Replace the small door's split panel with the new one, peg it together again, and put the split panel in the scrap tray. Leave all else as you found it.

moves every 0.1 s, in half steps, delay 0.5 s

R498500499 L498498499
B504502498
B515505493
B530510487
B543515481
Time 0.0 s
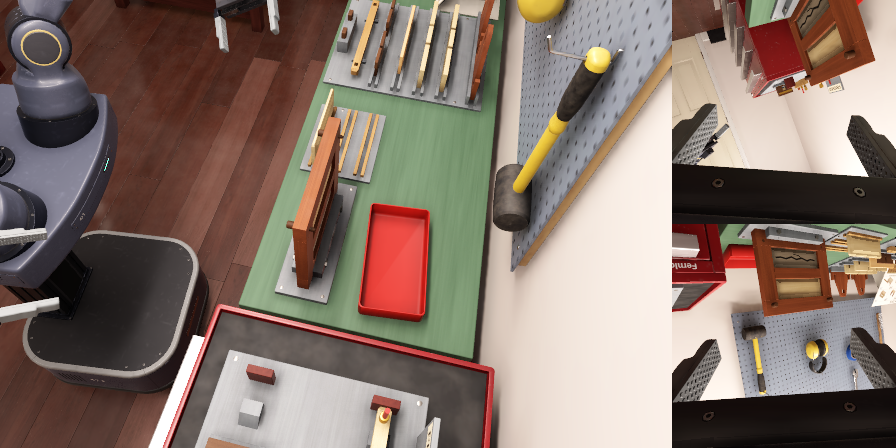C558 R401675339585535539461493592110e337590358 L462676471515536408591458499110e392609508

B552518477
L503502502 B554519476
B554519476
B547516479
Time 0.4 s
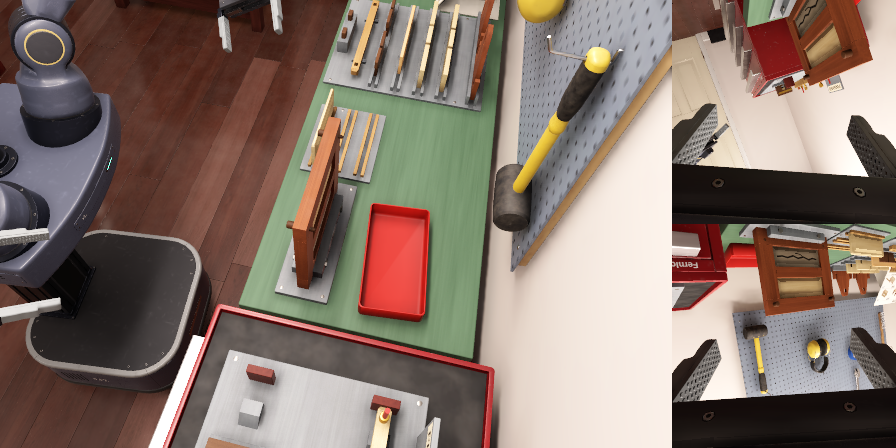C558 R404674338586534537463493593110e342590359 L468676469513536408591458497110e400609509

B537513483
R491498498 B524508489
hold
hold
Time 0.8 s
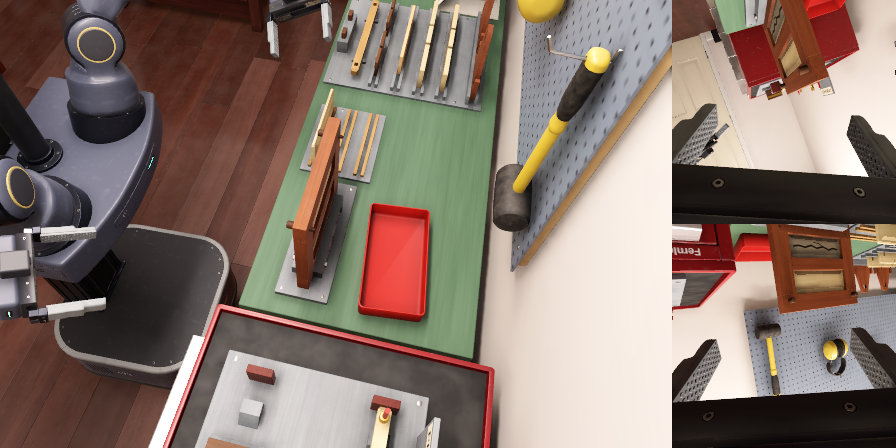C558 R423675339588535531469493595110e361590364 L495676466507536407591459491110e429609509

hold
hold
hold
hold
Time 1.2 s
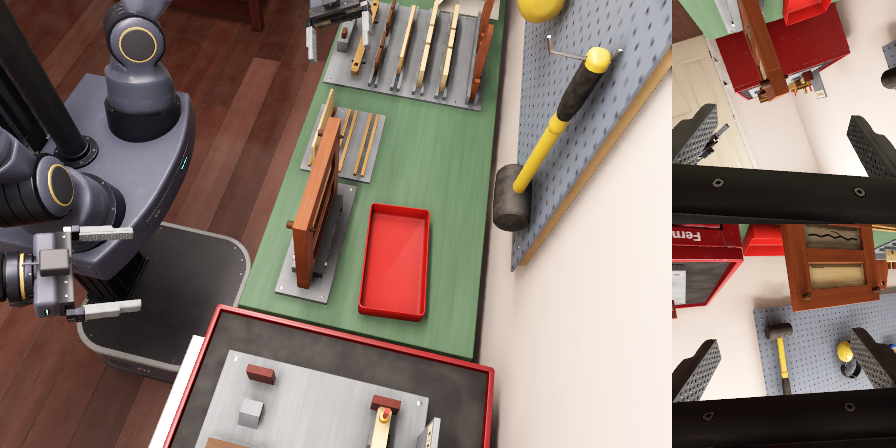C558 R432675339589535528472493596110e370590366 L509677463503536407590459487110e443609508

hold
R504500505494494501460 L491498496505504494460
R510500513486484502460 L482500487512508487460
R521502521473470502460 L471500475523516477460
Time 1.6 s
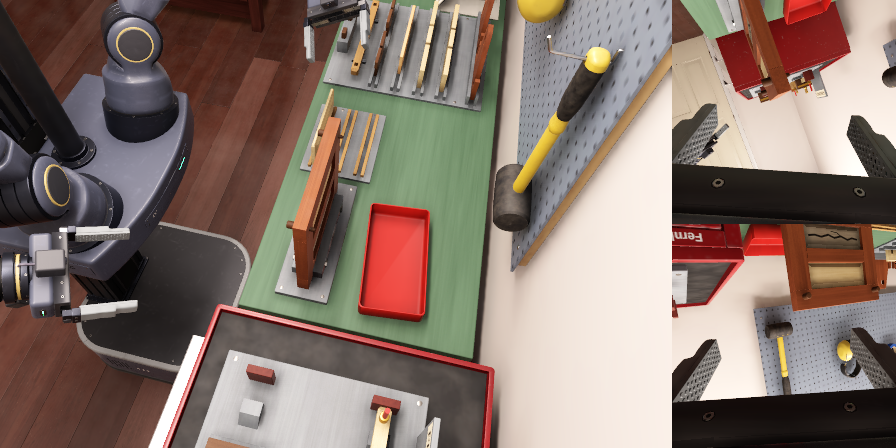C558 R431675339589535528472493596110e370590365 L508676463504536407590459488110e443609508

R528502529462460504500 L461502465533522470500
R535504534456452504460 L456502462538526463500
R533504535454450505460 L455502460540528460460
R535504534454450505463 L457502460541528459460
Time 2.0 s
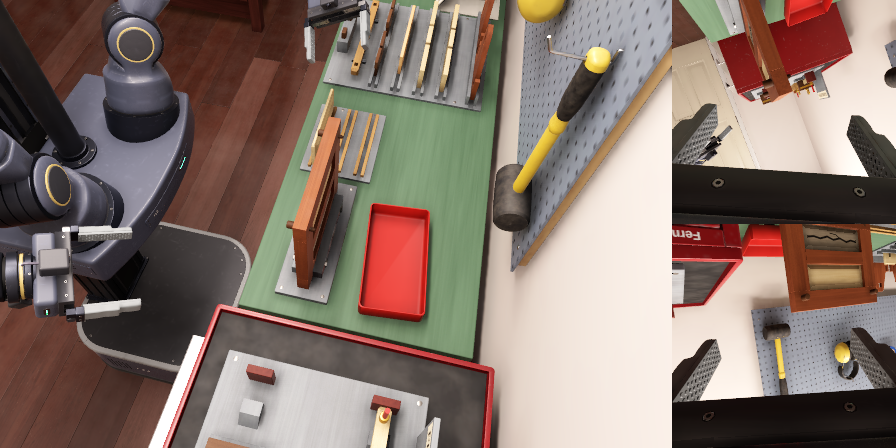C558 R432675340588537531468497595110e369590366 L506676461503539408588455484110e442608507

R534504531453452502500 L463504459541528459470
R537506531452450501500 L471504458543530460500
R537506528452452501500 L477506457542528461500
R537506528453452499500 L484506455540528460500
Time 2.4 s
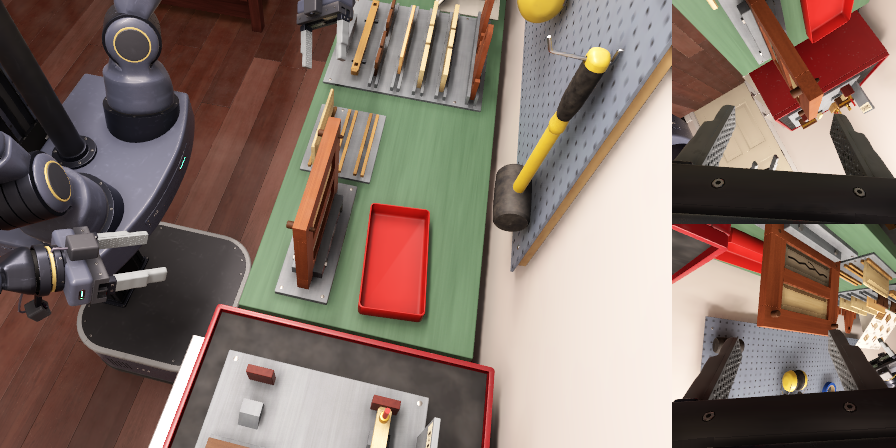C558 R440676347574551545439522576063e366590366 L498677454500561421570443456066e431601502

R538506526451452498500 L490506454540530460500
R539506525452454496500 L496508456540528460500
R540506523451454495500 L500510454540528460500
R539508522451452495500 L505508451541528459500
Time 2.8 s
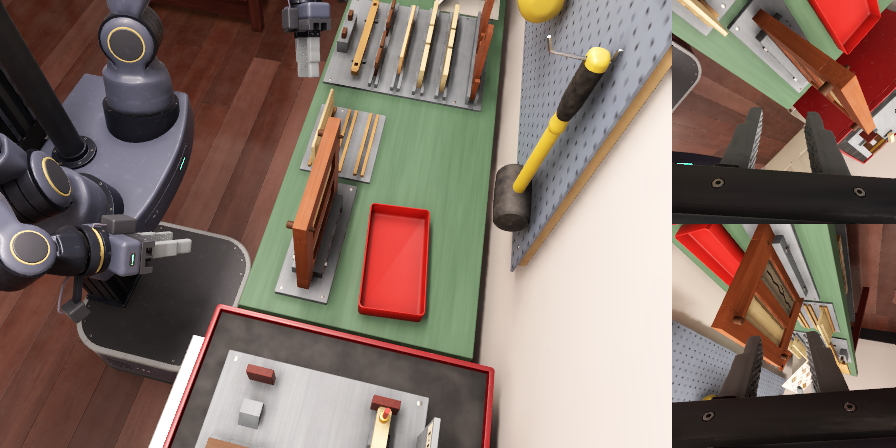C558 R448677353556568547417541539036e364591363 L492679445506581442541445427036e421596499

R540508520452452494500 L512508451541528459500
R541508519452452491500 L514508452540528460500
R541506519450454490500 L513506457537526465500
R542506517450454490500 L510502467526520472500
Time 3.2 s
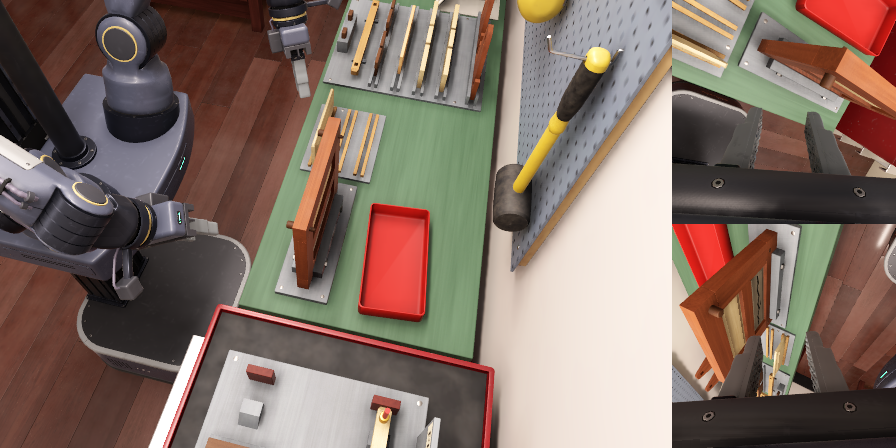C558 R456679358542583537413548493036e366592356 L491680435522591465509462408036e419595497

R545506517451454488500 L507500478517512481500
R545506520451452488500
R545504520451452485500e567524458
R543502516452454486500 L499498504500500500500
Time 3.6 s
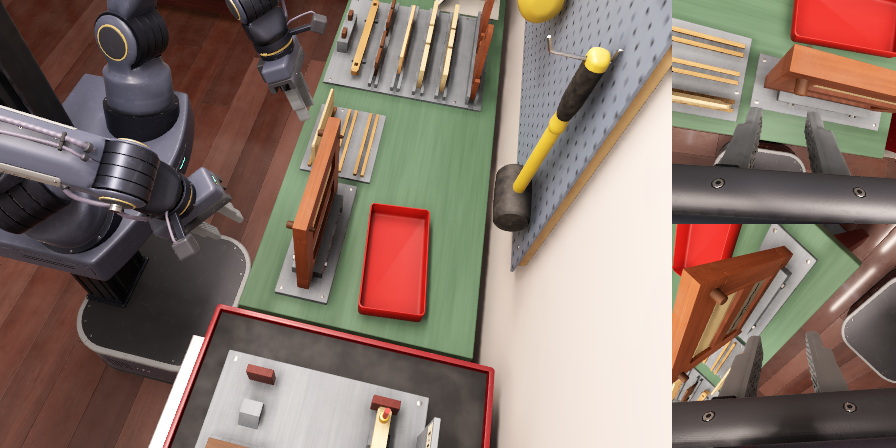C558 R465680362537591520426542448036e373594345 L494682425542589484483491402036e426595490

R541502516456458489500
R533502513466468492500
R520500507478480493500 L497500500
R508498503488490496500
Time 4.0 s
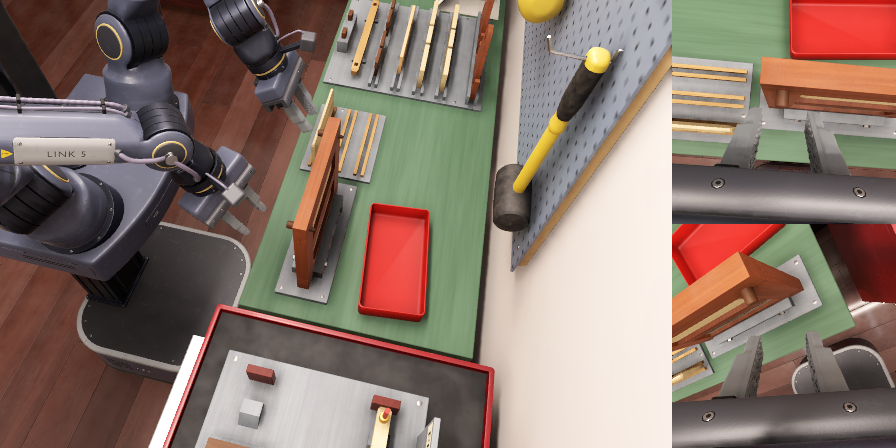C558 R475682366541591501453522415036e386599334 L495682422549587489477500403036e428595487

hold
hold
hold
hold
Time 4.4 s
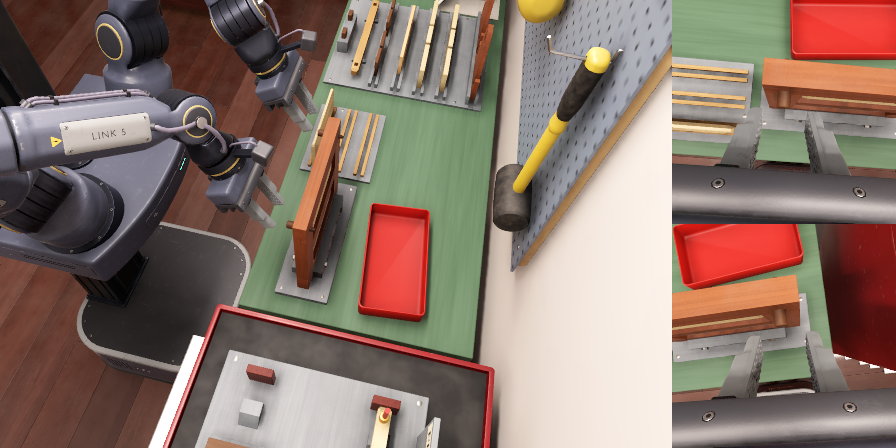C558 R482682369548587489475502403036e396602331 L495682422549587489477500403036e428595487

hold
R494498501 L496498502
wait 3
R506510499500500500490 L506508499500500500490
R513520500 L513518500
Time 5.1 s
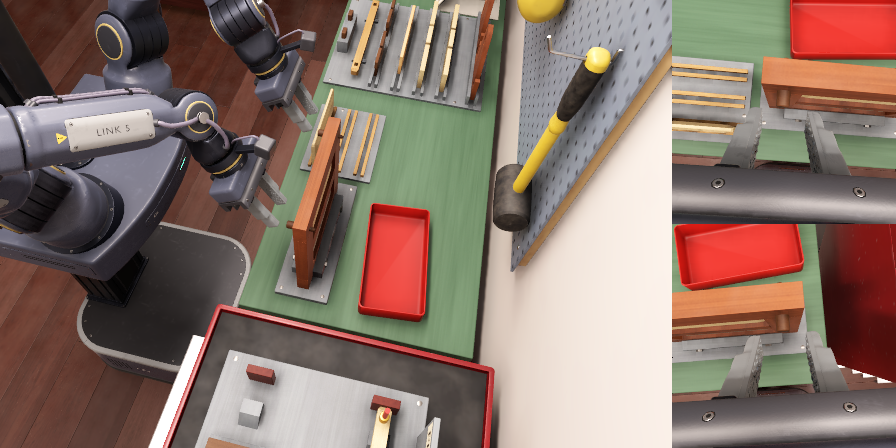C558 R482682369549587488477500403036e396602332 L495682422549587489477500403036e428595487

R520528497500498500500 L520528497
R520530497 L520530497
R514524498 L514526498
R510518497 L510518497
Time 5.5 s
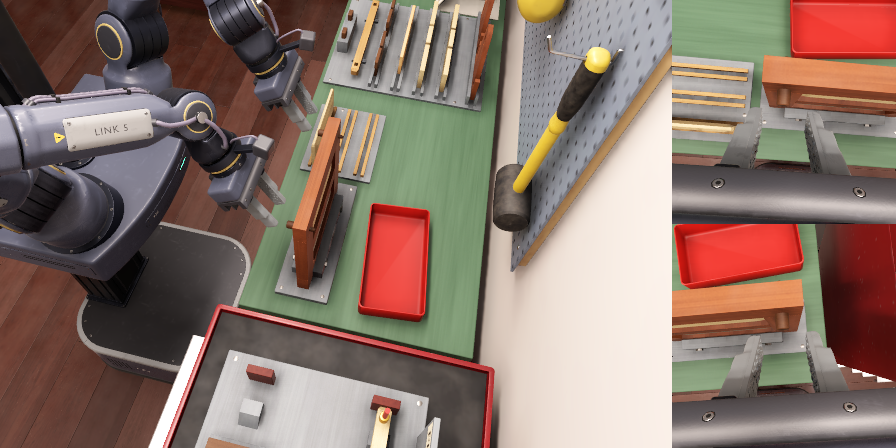C558 R482682369549587488477500403036e397602331 L495682422549587489477500403036e429595486

R506508499 L503510500
L500502500
hold
R497498500500500500474 L497498500500500500474
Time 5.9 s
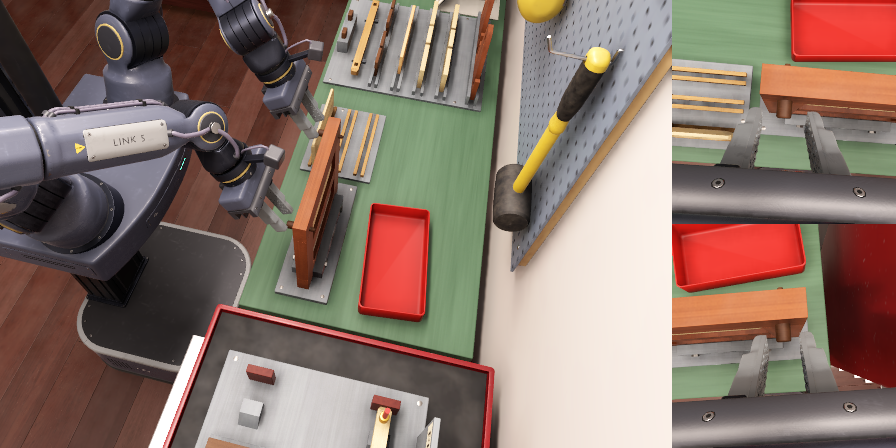C558 R486689368549587489478500403026e403605330 L499688422549587489477500403036e434596483

hold
hold
hold
hold
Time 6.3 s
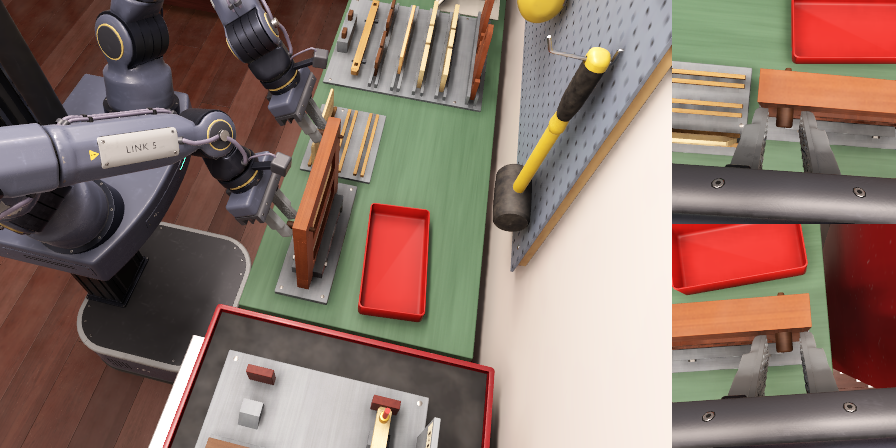C558 R487690368549587489478500403026e405605329 L500690421549587489477500403026e435596482

hold
hold
hold
R488500503 L488498503
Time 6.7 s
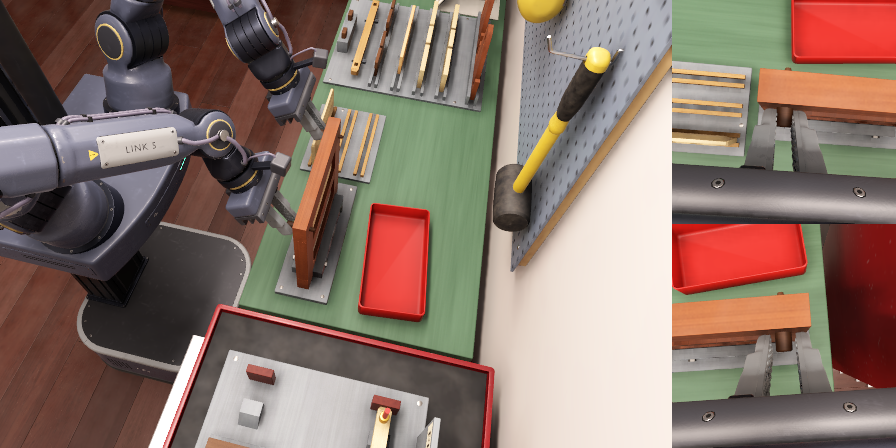C558 R487690368549587489478500403013e405605329 L500690421549587489477500403012e435596482

R478500506 L478498506
R467500507 L468498509
R462498511 L464498508
R460498510 L461500508
R460500510 L461500508
R452500511 L453498512
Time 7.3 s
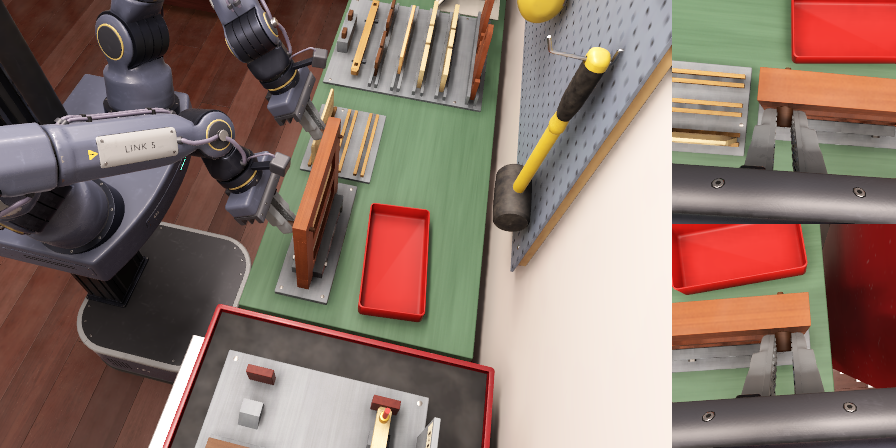C558 R486690368549586489478500403012e403605330 L499690422549587489477500403012e434596483

R445504513 L445504513
R450522512500500503500e489496502 L450522512
R461550508502500504500e520510490 L463548509502500504500
R479582504502500507500 L479580504502500507500
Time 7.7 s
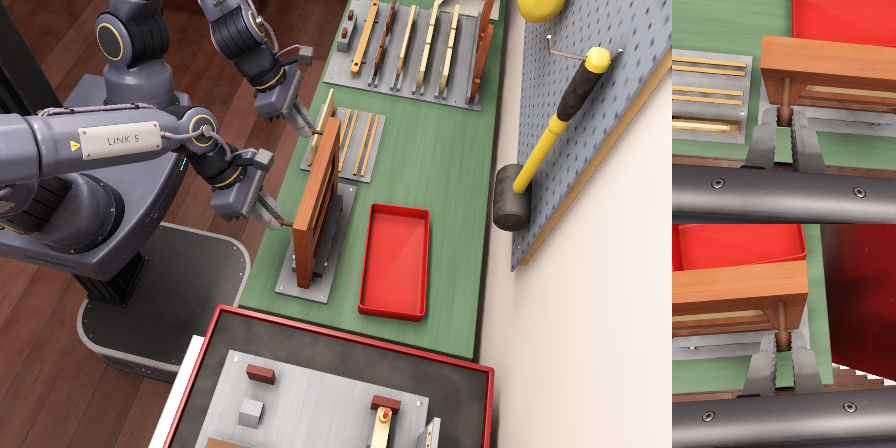C558 R480690370549586489478500403012e399602332 L492690423549586489477500403012e430595485

R488602503501500508500 L488604503501500508500
R493614502501500508500 L493614502501500508500e584530433
R493614502502500507500 L493614502501500508500
R493612502502500507500 L492614504501500508500
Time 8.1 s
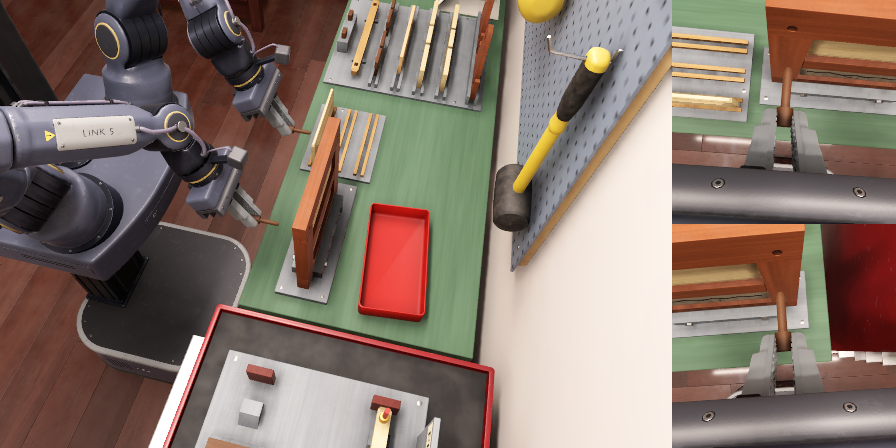C558 R470695372548587489478500403012e396601332 L482695425548587489477500403012e428594486

R493602502501500506500e589586479 L493602502501500506500
R496592502 L494592501500500503500
R499572502502500501500 L498572499
R499548502 L498548499
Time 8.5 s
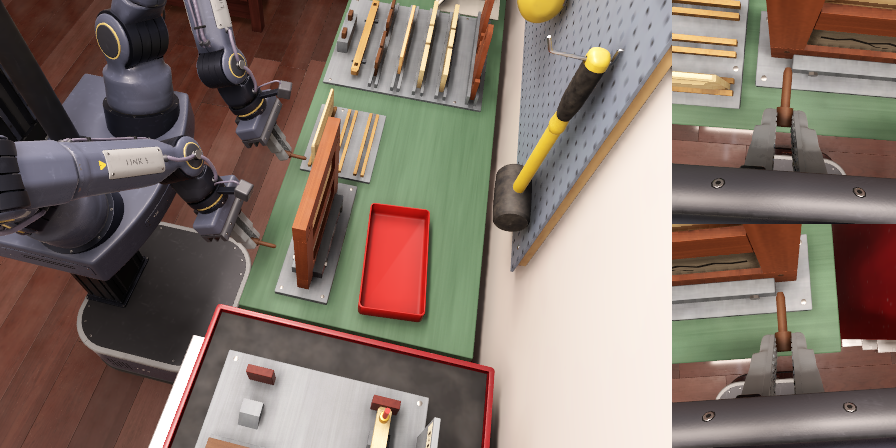C558 R468719372542590490477500403012e417612328 L481719426542590490477500403012e444600472

R497530500500500500516 L499530502500500500516
R497512500
L499502502
L500500500
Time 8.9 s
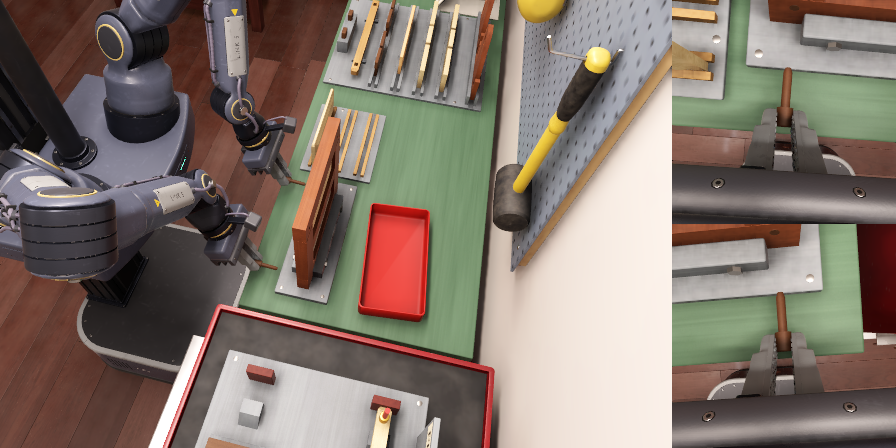C558 R468738373540591491478500403012e433629324 L480738426540591491477500403012e461613462

hold
hold
hold
hold
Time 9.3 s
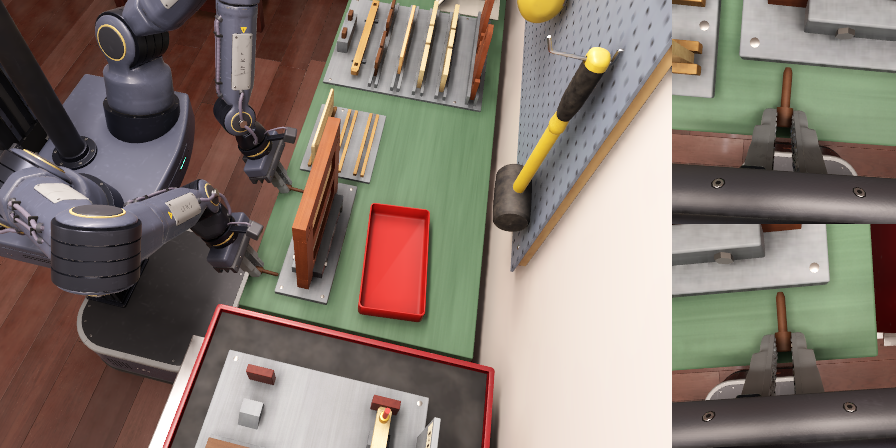C558 R468742373540591491477500403012e435633324 L480742426540591491477500403014e465617462

hold
hold
R500498500
hold
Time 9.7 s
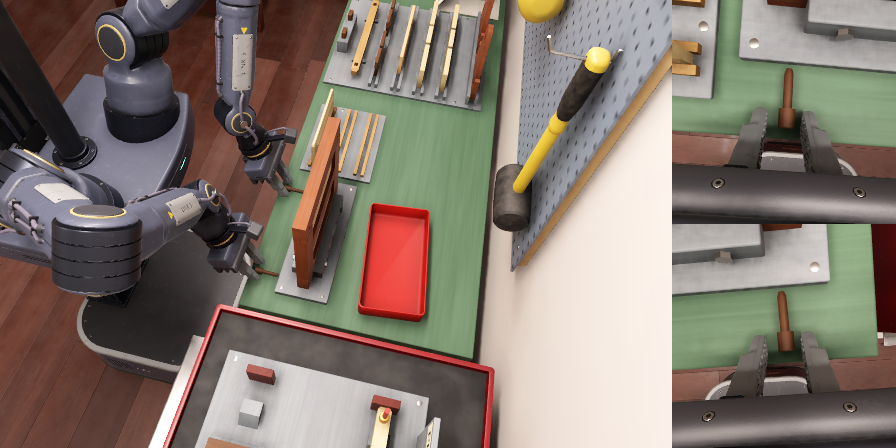C558 R468742373540591491478500403028e435633324 L480742426540591491477500403028e465617461

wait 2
R492484504 L490484503
R485466503500502500503 L485464503499498502520
R480444500505510504500 L482436504495490506500
R478430496512520507500 L482420501493480512500
R482428491517528511500 L486414495489472517500e426440551
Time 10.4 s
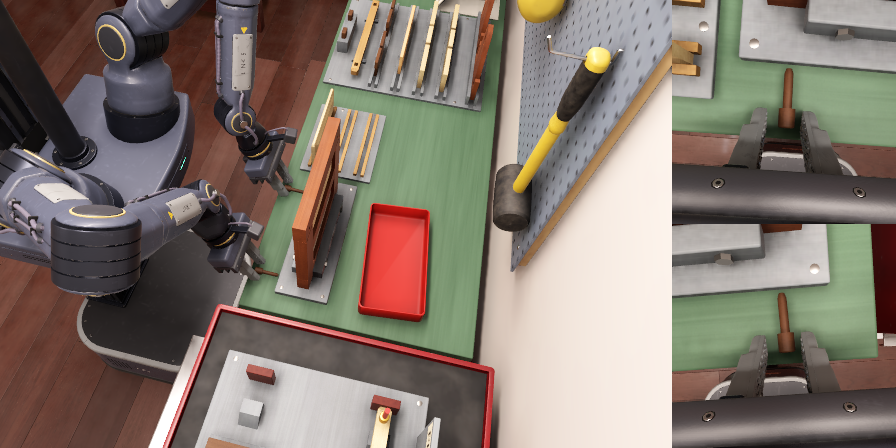C558 R468742373540591491478500403028e435633324 L480742426540591491477500403028e465617461

R487436488519532512500 L492420491487466520500
R494444488520532513500 L495428494487466520500
R492438484523536515500 L494418491485462523500
R489426482527544518500 L493402490483454529500
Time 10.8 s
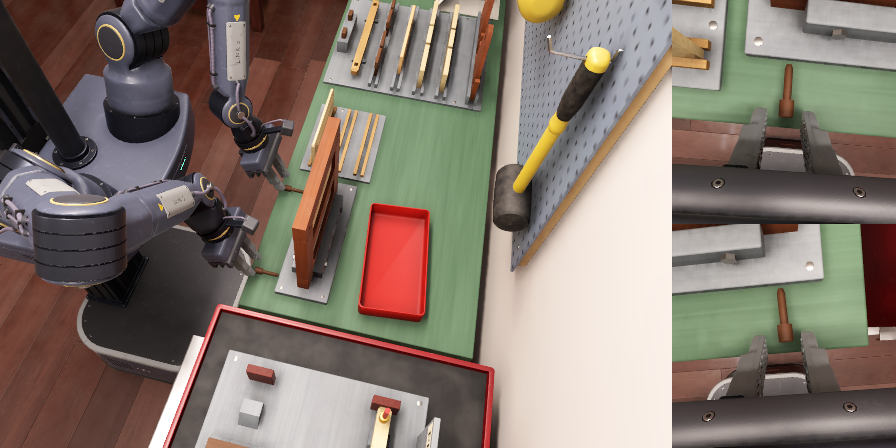C558 R465734373538592491473502404028e426622324 L478733427537592491482498402028e453606466

R490416480531550519500e413472492 L492386487480448533500
R492416481531552519500e424480495 L492386484480448533500
R497420478530550520500 L497392480479448534500
R503422477531550521500 L504396478479446534500
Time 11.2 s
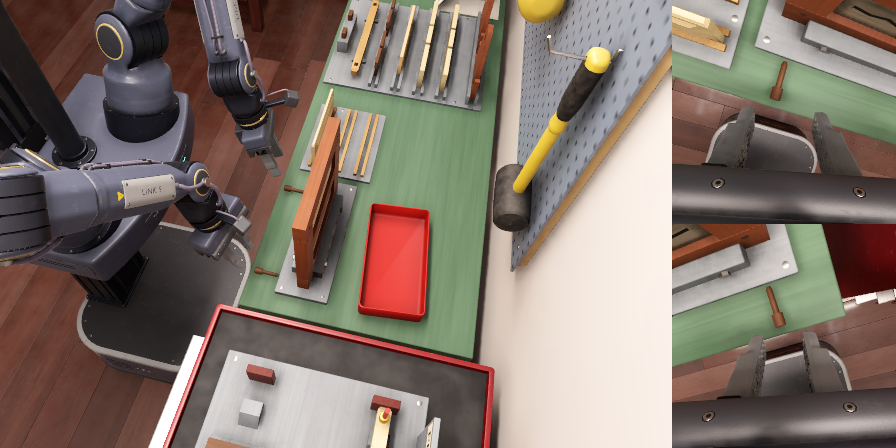C558 R463721370528596497451512413031e410612324 L476716425527596490506488401048e442599480

R512428474533550520500 L517414471479446534500
R521432469533552520500 L534430458480446533500
R528436463533552520500 L554456448480448533500
R535442461531552521500e507518478 L572476439480448533500
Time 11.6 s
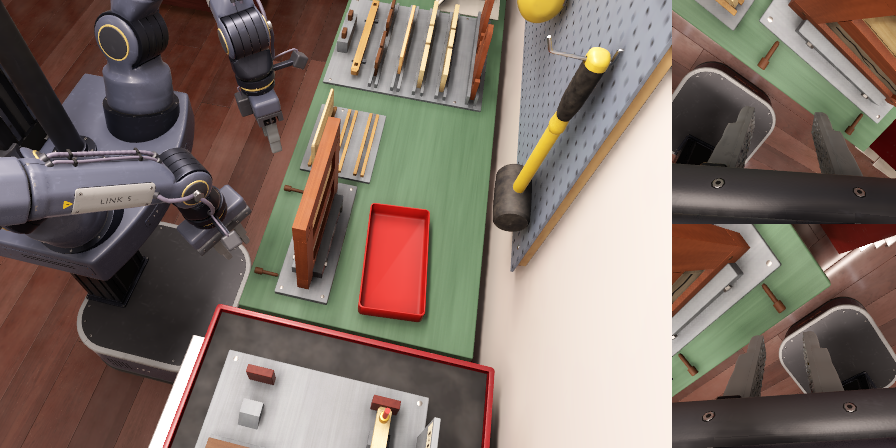C558 R462703366517598510423520440031e393606323 L475693422510598483545480413048e432596490

R541446459530550520500 L580492435481450531500
R543452460528546519500 L576502437482454527500
R535460467523538515500 L558522444485464519500
R524472478516526509500 L531550453492480511500
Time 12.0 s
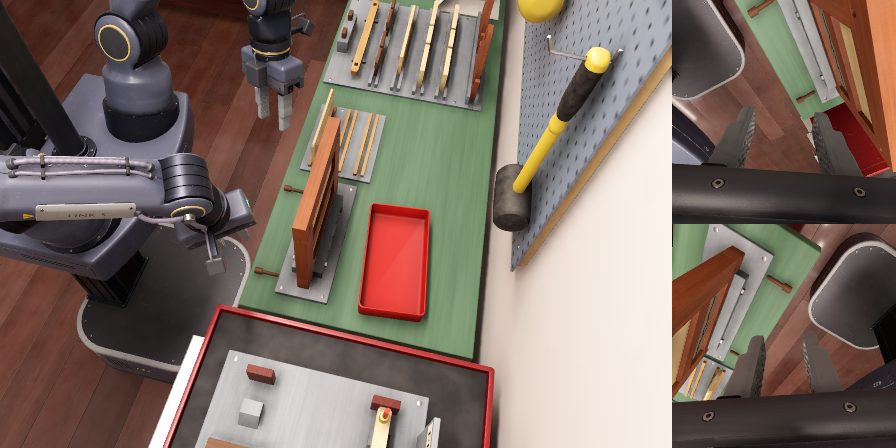C558 R465688359510595528404517476031e388605323 L481676414496595469578484440048e436598488

R512484491508514503500 L505564464496492505500e540528480
R502494497 L493562472
R499498502500502500500 L491550478
L493536482498500499460
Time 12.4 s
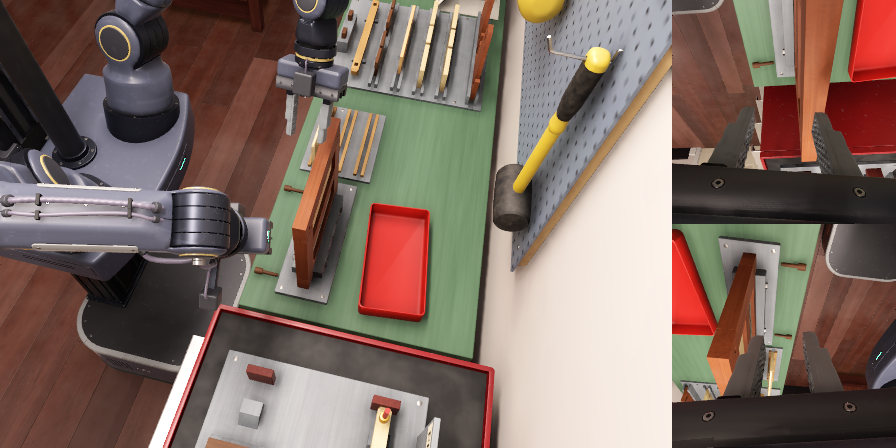C558 R474677350510589545401504514031e392610319 L497675401489588454596497472048e450604480

R499498502500500500500 L496522489498500499460
L497508498500500500460
L497500500501500498460
L499498502501500498472
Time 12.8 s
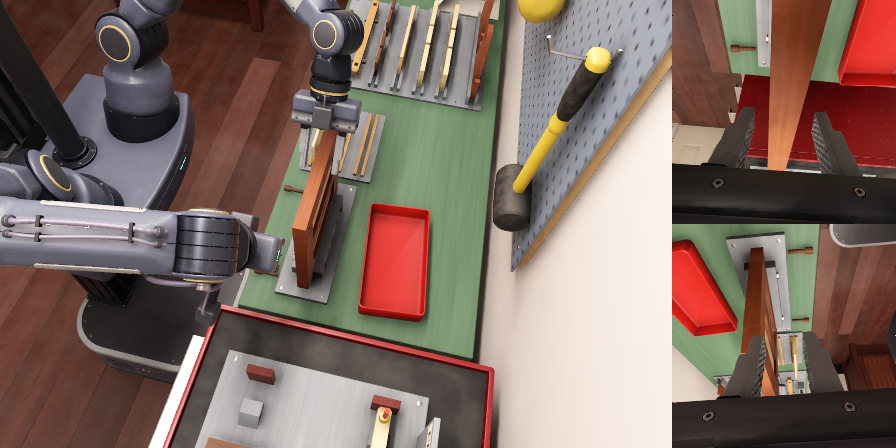C558 R476675348511587548403500523031e392610318 L499687393488587451597501477048e457609476

hold
hold
L498500503500500500500
hold
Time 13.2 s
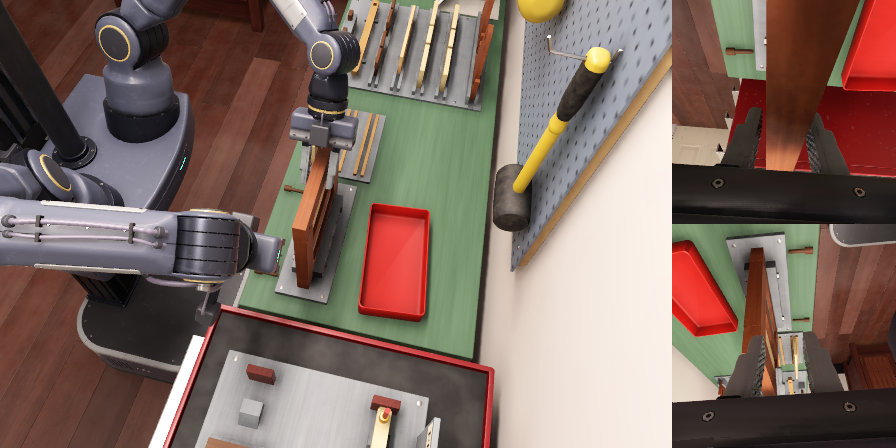C558 R477675348511587549403500523031e392610318 L498691391488586451597500477023e458610475

hold
L498488503
L498474503
L499450502
R498498503 L500434503
R503500515 L509438514
R513504530 L524456531
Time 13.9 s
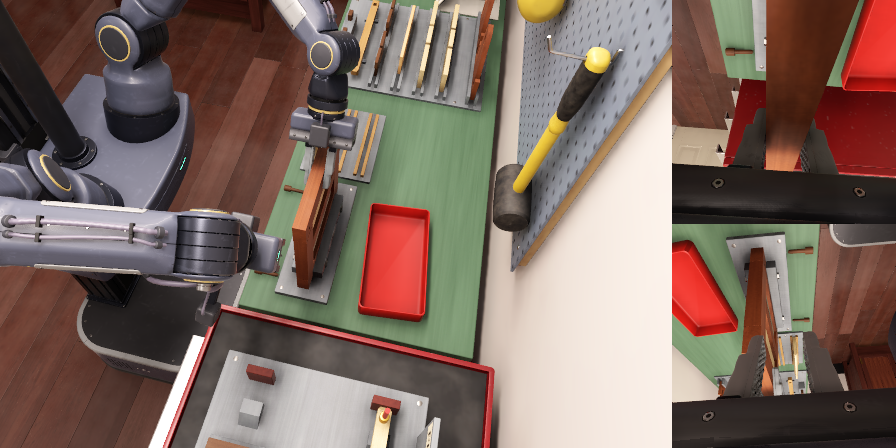C558 R477675348511587549403500523031e392610318 L498691391489587451597500477023e458610475

R527508553497500500500 L548478556
R539510575494500501500 L563496576
R546512588494500501500e566516505 L565514587
R548512589494500501500e573520510 L559526588
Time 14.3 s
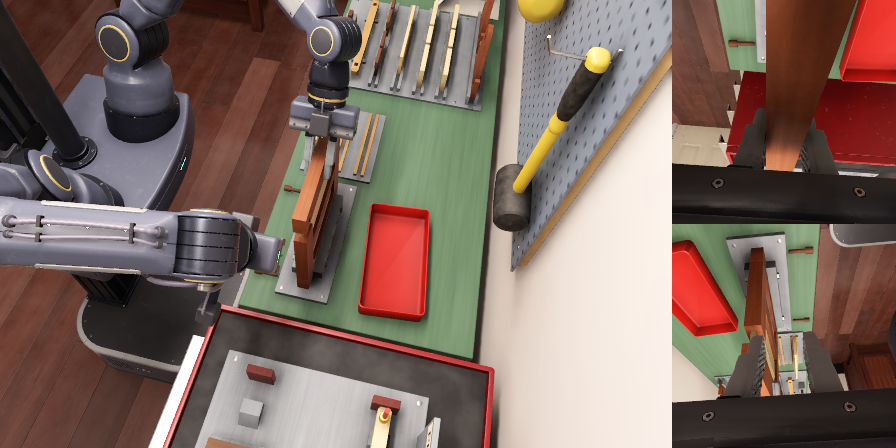C558 R477675348512587549403500523031e393610318 L498681391489587451597500477023e454607476

R548512589 L546540585
R547518591496500499500 L532556587
R539536585 L523566585e517528541
R531554574497500500500 L518570582
